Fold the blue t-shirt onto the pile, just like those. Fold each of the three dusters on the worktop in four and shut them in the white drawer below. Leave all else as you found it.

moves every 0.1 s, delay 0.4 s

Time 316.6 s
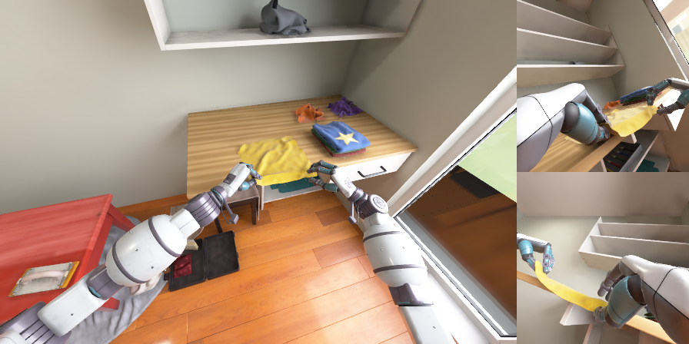C546 R560636378428537559478408531021t521535653i530576655m506576655e603645229 L499630366554566552475572435000t521452654i532437655m505442654e375628249 E500546

Rt500505500i500494500m500493499
Rt500505500i500494500m500498499
Rt500505500i500494499m500498498
Rt500505500
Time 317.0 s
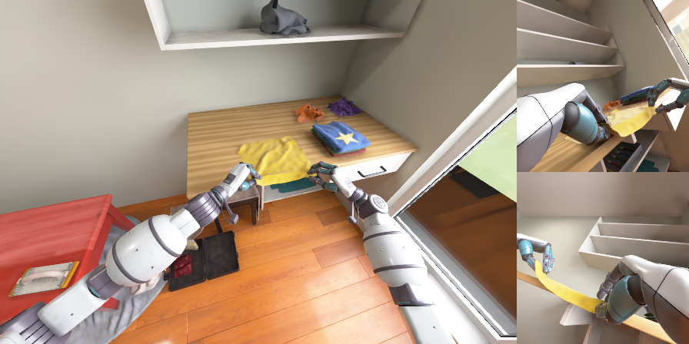C546 R560636378428537559478408531009t522541653i530570655m506570655e603645229 L499630366554566552475572435000t521452654i532437655m505442654e375628249 E500546

R499501501t500506500
R499500501t500507499
R500500501t500505499i500498499
R500500501t501509497i500493498m500496499
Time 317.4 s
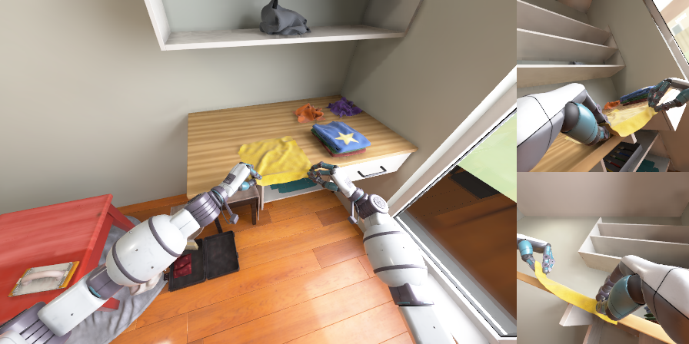C546 R560636378428537559478408531000t522547654i530564655m506569656e603645229 L499630366554566552475572435000t521452654i532437655m505442654e375628249 E500546

Rt502518493i499486495m500493497
Rt503527488i498479491m501490495
R500501501t504529487i498477490m501489495
hold
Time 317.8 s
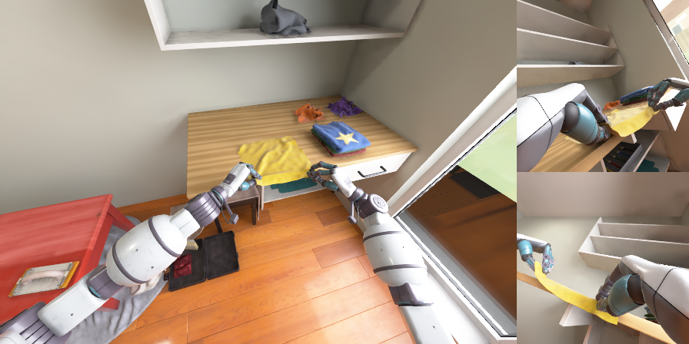C546 R559636378428537559478408531000t521550654i530564655m506569655e603645229 L499630366554566552475572435000t521452654i532437655m505442654e375628249 E500546

Ri496480491
Rt506525489
hold
hold
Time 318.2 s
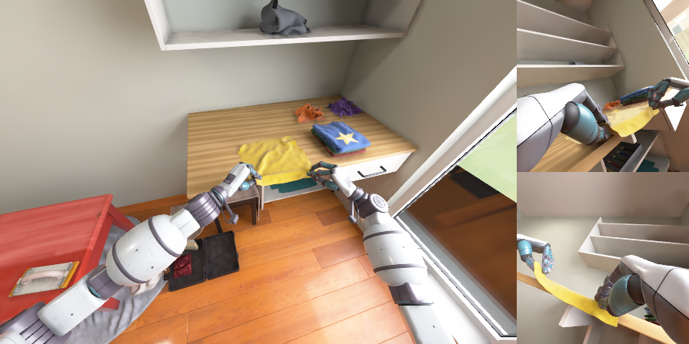C546 R560635378428537559478407531000t519556652i532562655m506565654e603645230 L499630366554566552475572435000t521452654i532437655m505442654e375628249 E500546

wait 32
R502502497t506524489i498480491m501492496
R503501492t505508496i499497498m500503499
R504500489t503481502i501519501m500516501
R505498488t503464503i501531501m500533503
R505498489t503469503i500526501m500525501
R504500490t500478500i499519499m500515499
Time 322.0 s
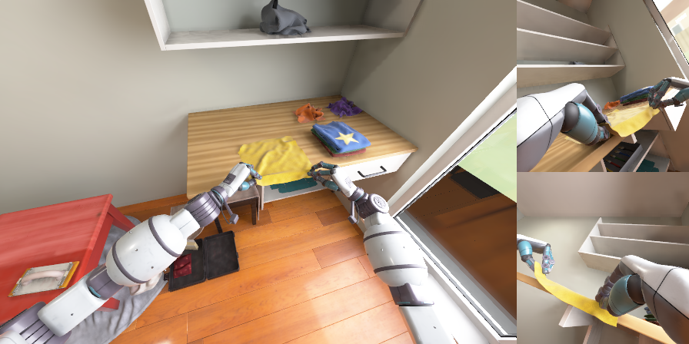C546 R560635377428537559478408531000t518556652i531562655m506565654e603645229 L499630366554566552475572435000t521452654i532437655m505442654e375628249 E500546

R504500494501501501500
R504501496502502501500i499505499
R503503498503503501500m500501500
R502504498503504502500
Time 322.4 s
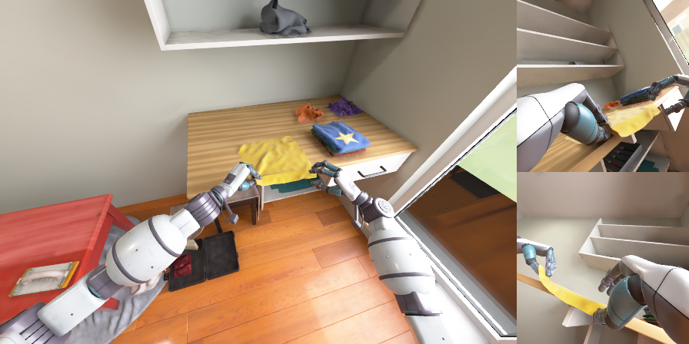C546 R562635373428537559478408531048t522525654i531592656m506595655e605645224 L499630366554566552475572435000t521452654i532437655m505442654e375628249 E500546

R503505499503505502500e486507494
R503506499504505502500e486506495
R503507499504504502500e483507496
R503508499504504502500e481508496
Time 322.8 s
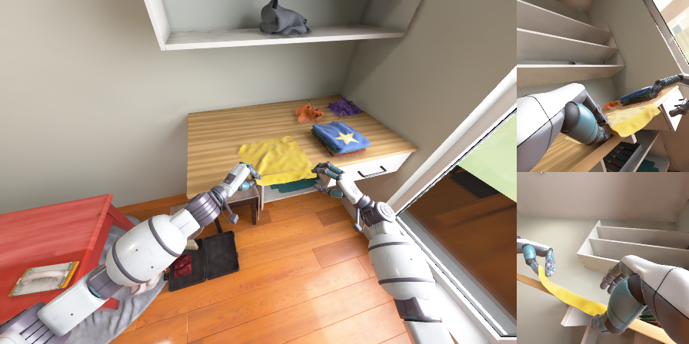C546 R563636371429534562480406529060t521518653i530598655m506598655e602647221 L499630366554566552475572435000t521452654i532437655m505442654e375628249 E500546

R502507500504505502500
R501506500504505502500
R499504502
R497504504
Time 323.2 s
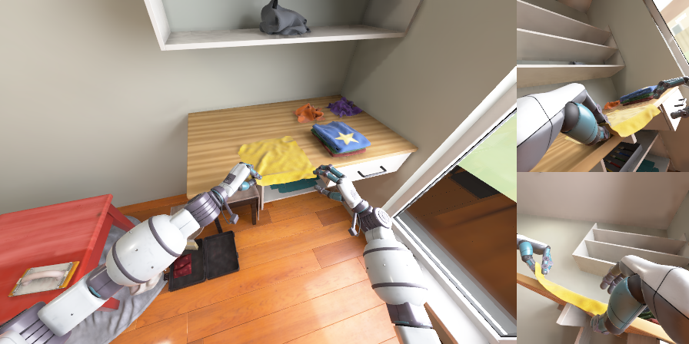C546 R565638371433528568485404525060t521518653i530598655m506598655e596649219 L499630366554566552475572435000t521452654i532437655m505442654e375628249 E500546

R496502508500501500500
R495503511
R495501512
R495500511
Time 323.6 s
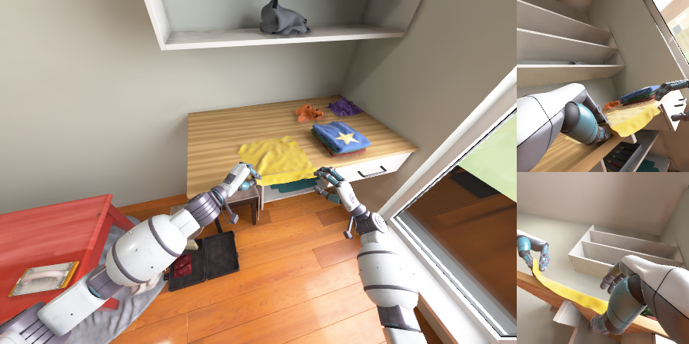C546 R565639372436524573488403522060t521518653i530598655m506598655e589652218 L499629366554566552475572435000t521452654i532437655m505442654e375628249 E500546

R496500510
R496500509
R497499510
R497499509
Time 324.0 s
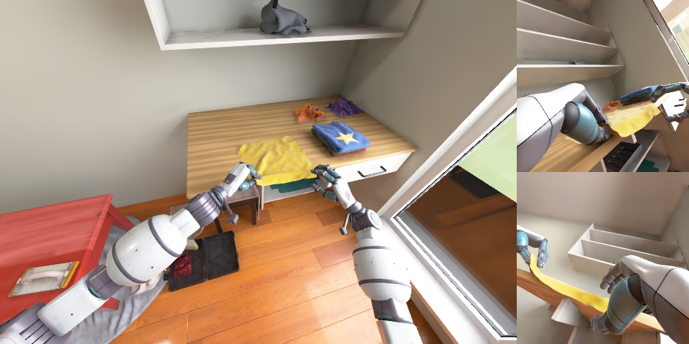C546 R563640376436524573489403522060t521518653i530598655m506598655e587653222 L499630366554566552475572435000t521452654i532437655m505442654e375628249 E500546

R497500509e501498508
R497500507e502498507
R498499505
hold
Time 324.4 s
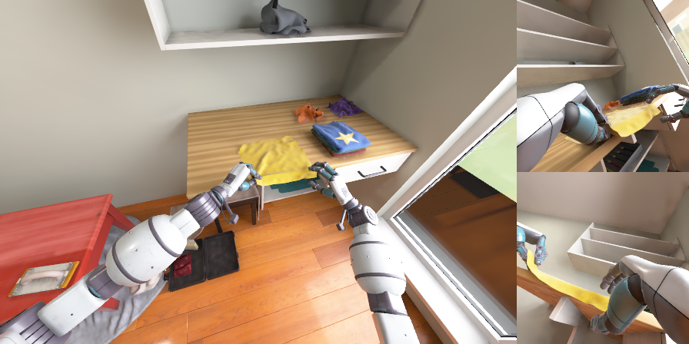C546 R562640380436524573489403522060t521518653i530598655m506598655e585652226 L499630366554566552475572435000t521452654i532437655m505442654e375628249 E500546

hold
hold
R501499499t500504500i500496500m500496500
R501497499t500506500i500495500m500495500
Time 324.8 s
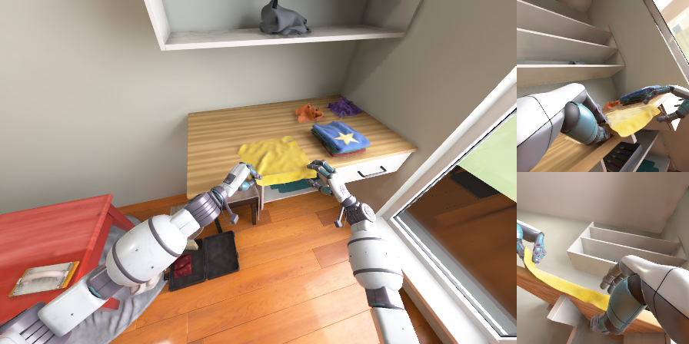C546 R560640383436524573489403522060t521518653i530598655m506598655e586652229 L499630366554566552475572435000t521452654i532437655m505442654e375628249 E500546

R501497498i500495500m500495500
R500497498t500505500i500494500m500495500
R500497498t500504500i500494500m500495500
R500497499t500504500i500494500m500495500
R501497499t500505500i500494500m500495500
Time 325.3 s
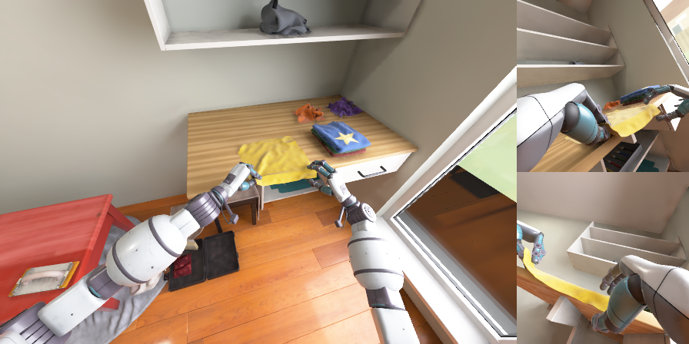C546 R561639382436524573488403522052t521522654i530594655m506594655e586652229 L499630366554566552475572435000t521452654i532437655m505442654e375628249 E500546

R501497499t500505500i500494500m500495500
R500497498t500505500i500494500m500495500
R500497498t500505500i500494500m500495500
R500497499t500505500i500494500m500495500
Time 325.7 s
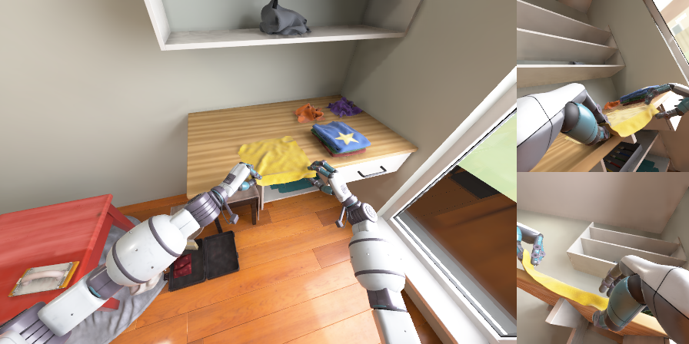C546 R561638382436524573488403522040t521527654i530587655m506588655e586652228 L499630366554566552475572435000t521452654i532437655m505442654e375628249 E500546

R500497499t500505500i500494500m500494500
R500497498t500506500i500494500m500494500
R501497498t500506500i500493500m500494500
R501497499t500506500i500493500m500494500
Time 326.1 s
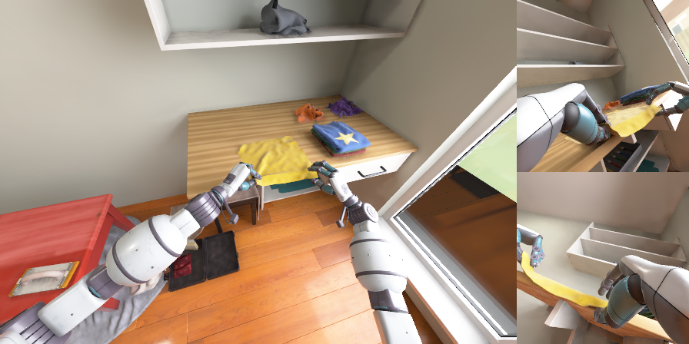C546 R561637381436524573489403522027t521533654i530579655m506581655e587652227 L499630366554566552475572435000t521452654i532437655m505442654e375628249 E500546

R500497499t500506500i500493500m500494500
R500497498t500506499i500493499m500494499
R501497498t500506500i500493499m500494500
R501497498t500505500i500494499m500495500
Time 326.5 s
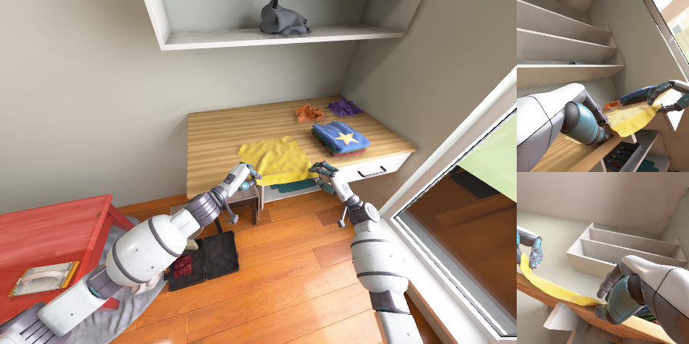C546 R561636380436524573488403522012t522540654i530571655m506574655e587652227 L499630366554566552475572435000t521452654i532437655m505442654e375628249 E500546

R500497499t500506500m500495500
Rt500508498i500494498m500497499
R500500500t501521493i499486495m501492496
Rt503531488i498479491m501488494
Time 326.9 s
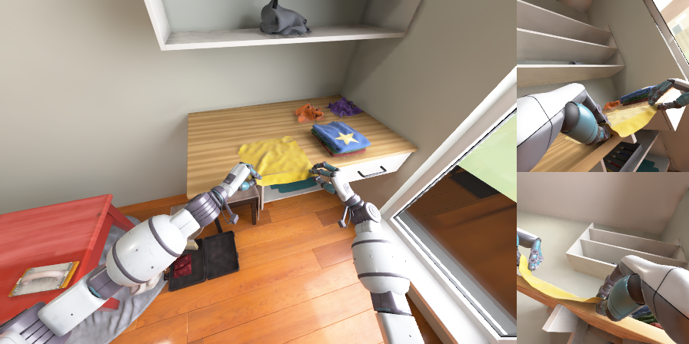C546 R561634380436524573489403522001t522545654i530565655m506567655e588652226 L499630366554566552475572435000t521452654i532437655m505442654e375628249 E500546

Rt503534486i498476490m501487494
hold
Ri495482492
hold
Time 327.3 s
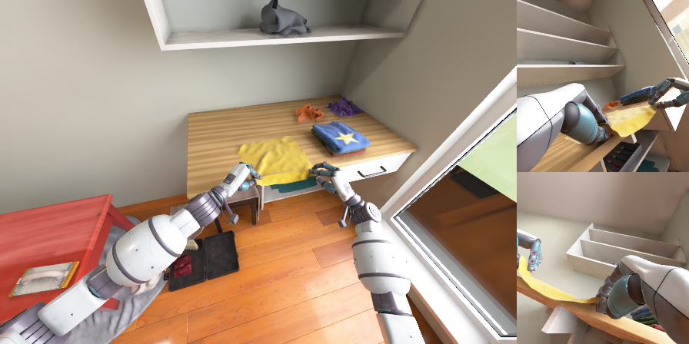C546 R561634379436524573488403522000t522546654i530564655m506565655e588652226 L499630366554566552475572435000t521452654i532437655m505442654e375628249 E500546

hold
hold
hold
hold
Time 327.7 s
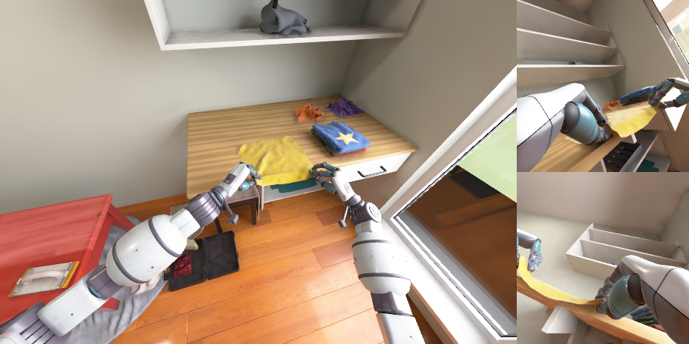C546 R561634379436524573488403522000t520545655i531559654m506565656e588652226 L499630366554566552475572435000t521452654i532437655m505442654e375628249 E500546

hold
R500495502498498499500 L500497501499500500500
R500490504496496497500 L500493502498499500500
R500487505494494496500e536486508 L499490504497499501500
R499487505493494495500 L499490505497499501500
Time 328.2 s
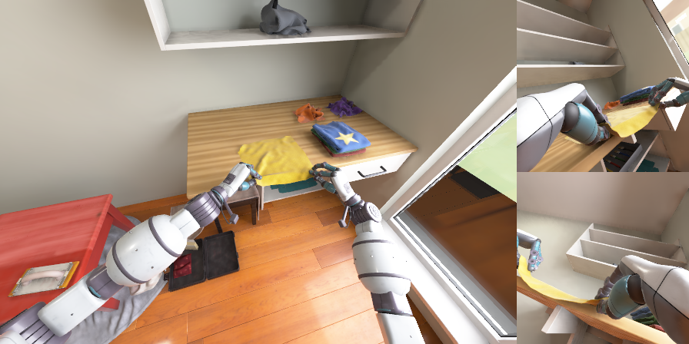C546 R561634379436524573488403522000t520545654i532559654m506565656e588652226 L499630366554566552475572435000t521452654i532437655m505442654e375628249 E500546

R498485507493494495500 L499488506497499500500
R497484509493493494500 L499489506496498500500
R497484510492492494500 L498488508496498500500
R498483512492492494500 L498488509496499500500e495487516
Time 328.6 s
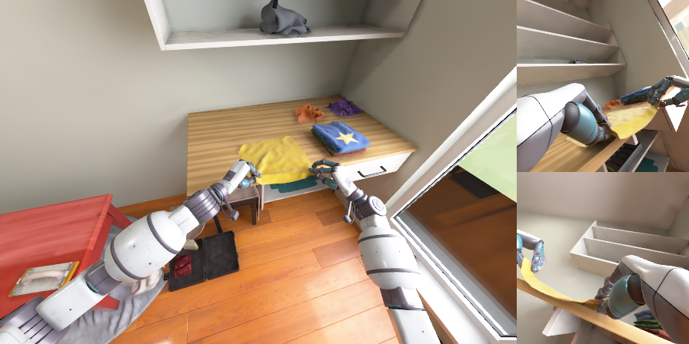C546 R561630381433531568483405527000t520546654i532559654m506564656e596649228 L498627367553568551475570433000t521452654i532437655m505442654e374626251 E500546

R497484513492492493500 L497488511496499500500e495486517
R496484514491492493500 L497488512496498500500e496487517
R496484515491493492500 L497488512495498499500
R495484516491494491500 L497488513494498499500
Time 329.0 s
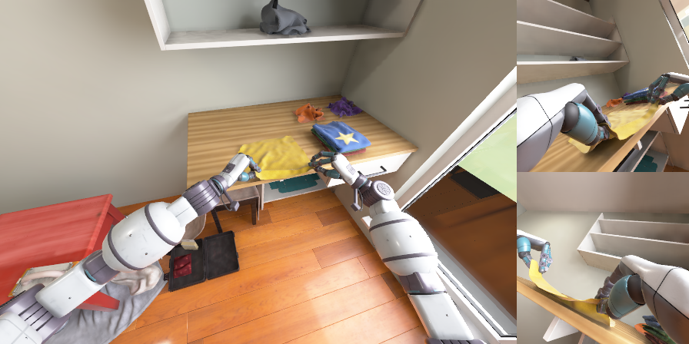C546 R560625384430544557472410535000t520546654i532559654m506562655e611640235 L498622370552570549477566429000t521452654i532437655m505442654e373623257 E500546

R494483518491495491500 L496487516493497498500
R493483521491496490500e520462536 L495487518492497498500
R493484524492497489500e515462538 L494487521492497498500
R492484526492498489500e508463540 L494487523492497498500
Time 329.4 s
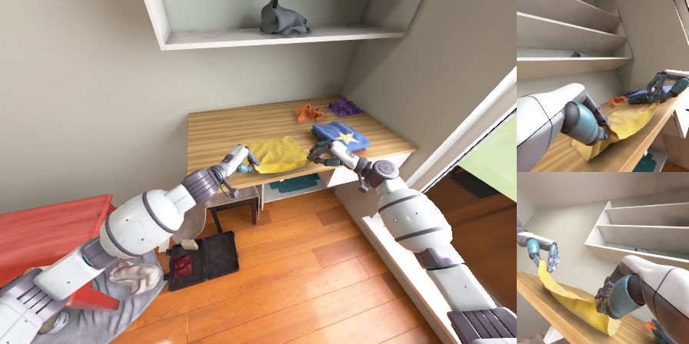C546 R558619389430557543459419542000t519546654i532559654m506562655e624627247 L497618375551573545479562424000t521452654i532437655m505442654e372618264 E500546

R491486527491498489500 L494488524492497497500
R491487528491498489500 L493490524492496497500
R491491527491499489500 L493494524492496497500
R490494526491500489500 L493496524492496497500
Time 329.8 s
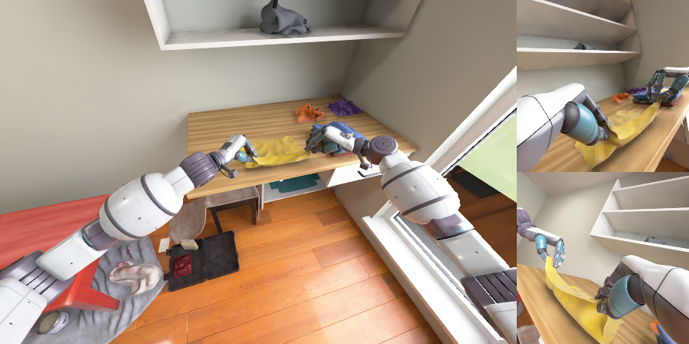C546 R556613398438572531446432549000t519546654i532559654m506562655e632612262 L495613383551576539484553417000t521452654i532437655m505442654e372612272 E500546

R491498526490504490500 L493500524492496497500e506491516
R491502526490509491500 L493503523492495497500e507493515
R492506525490511492500 L494506523492494498500
R491507524490511493500 L495507522492494498500
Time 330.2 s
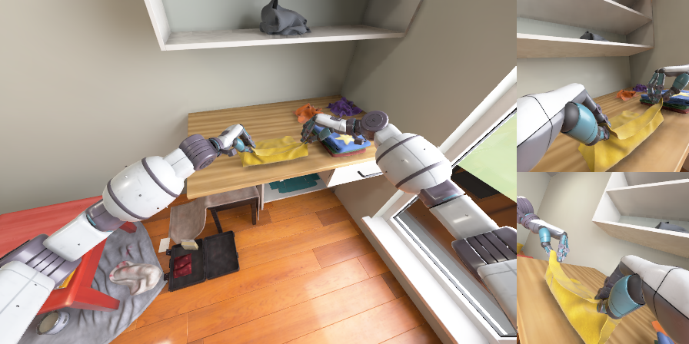C546 R553610409449584519435448556000t519547654i532559654m506562655e631600279 L492610393553578532491543410000t521452654i532437655m505442654e374608280 E500546

R492509524491511493500 L494508522492495497500
R492510523491511492500 L494510522492495497500
R492511521491510493500e483484522 L494511520493495497500
R492510520491509494500 L494510519494495498500
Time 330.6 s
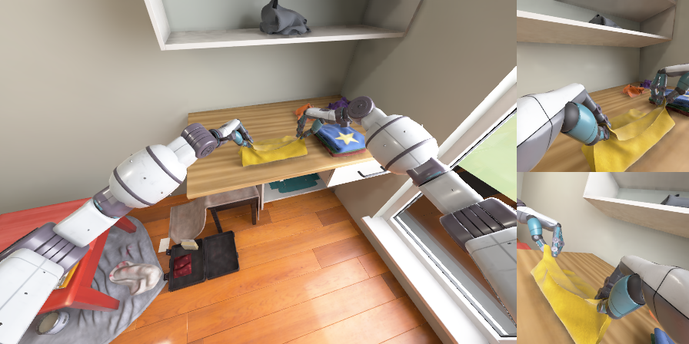C546 R550611419461591510437465570000t519547654i532559654m506562655e626591291 L490611402554580527499532405000t521452654i532437655m505442654e377605286 E500546

R494512518492509495500 L495511517494495498500
R494513517493508496500 L496512516494496498500
R495514516494508497500 L496514514495496497500
R495515515494507497500 L496513513496496497500e507500505
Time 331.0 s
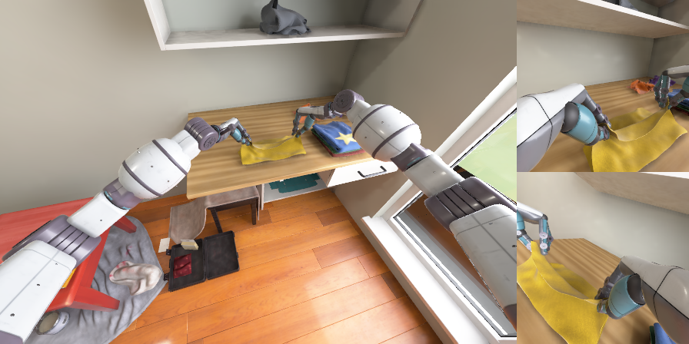C546 R548616428470595502446481582000t519547654i532559654m506562655e619585301 L487615411556580522507521403000t521452654i532437655m505442654e382604290 E500546

R496514513494507497500 L496514512496497498500
R496513512494506497500 L496513511496497498500
R496514510495506498500 L497513509496497498500
R497511509496505498500 L498511508497497499500
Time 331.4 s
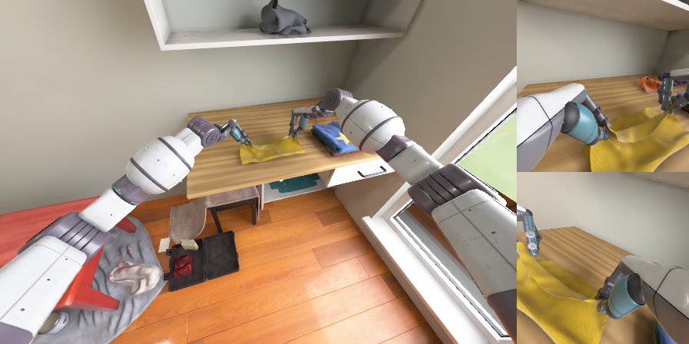C546 R546621435474596495455493589000t519547654i532559654m506562655e610581308 L486620417558580518513513402000t521452654i532437655m505442654e386605293 E500546

R499508505 L499506505498498500500
hold
L500500500500500500500
hold
